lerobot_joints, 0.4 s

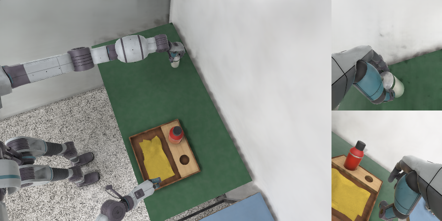R joints -10 83 -4 128 16 -37 67, 557 -402 211, 34 2 -94, 93 9 34, 38, tips 23 18 143, 23 98 145, 9 55 92. L joints 73 16 -41 36 26 -56 30, 1000 297 135, 0 0 -100, -96 -28 0, 49, tips 21 -23 153, 30 -91 155, 5 -92 154. Torso joints 557. Base. Camera 577 -435 1387, 16 31 -94, 92 -38 4
{"right_j1.pos": -10.4, "right_j2.pos": 83.0, "right_j3.pos": -3.9, "right_j4.pos": 128.3, "right_j5.pos": 16.1, "right_j6.pos": -36.8, "right_j7.pos": 67.2, "right_grip.pos": 32, "right_thumb_x.pos": 22.5, "right_thumb_y.pos": 17.9, "right_thumb_z.pos": 143.4, "right_index_x.pos": 22.7, "right_index_y.pos": 97.9, "right_index_z.pos": 144.5, "right_middle_x.pos": 8.5, "right_middle_y.pos": 54.8, "right_middle_z.pos": 92.4, "left_j1.pos": 72.9, "left_j2.pos": 16.4, "left_j3.pos": -41.4, "left_j4.pos": 35.9, "left_j5.pos": 25.7, "left_j6.pos": -56.4, "left_j7.pos": 30.2, "left_grip.pos": 41, "left_thumb_x.pos": 21.3, "left_thumb_y.pos": -22.6, "left_thumb_z.pos": 153.2, "left_index_x.pos": 30.2, "left_index_y.pos": -91.5, "left_index_z.pos": 154.6, "left_middle_x.pos": 5.4, "left_middle_y.pos": -92.4, "left_middle_z.pos": 154.5, "t1.pos": 557.3, "forward.pos": 0.0, "left.pos": 0.0, "turn_left.pos": 0.0}

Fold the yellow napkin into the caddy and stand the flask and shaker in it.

{"right_j1.pos": -10.4, "right_j2.pos": 82.9, "right_j3.pos": -4.0, "right_j4.pos": 128.3, "right_j5.pos": 16.1, "right_j6.pos": -36.8, "right_j7.pos": 67.2, "right_grip.pos": 32, "right_thumb_x.pos": 21.8, "right_thumb_y.pos": 18.0, "right_thumb_z.pos": 143.1, "right_index_x.pos": 22.7, "right_index_y.pos": 97.9, "right_index_z.pos": 144.6, "right_middle_x.pos": 8.5, "right_middle_y.pos": 54.7, "right_middle_z.pos": 91.9, "left_j1.pos": 71.4, "left_j2.pos": 18.1, "left_j3.pos": -43.5, "left_j4.pos": 40.8, "left_j5.pos": 27.0, "left_j6.pos": -58.2, "left_j7.pos": 32.1, "left_grip.pos": 29, "left_thumb_x.pos": 23.3, "left_thumb_y.pos": -53.0, "left_thumb_z.pos": 146.0, "left_index_x.pos": 29.4, "left_index_y.pos": -70.8, "left_index_z.pos": 149.7, "left_middle_x.pos": 5.7, "left_middle_y.pos": -80.8, "left_middle_z.pos": 151.5, "t1.pos": 557.9, "forward.pos": 0.1, "left.pos": 0.1, "turn_left.pos": 0.0}
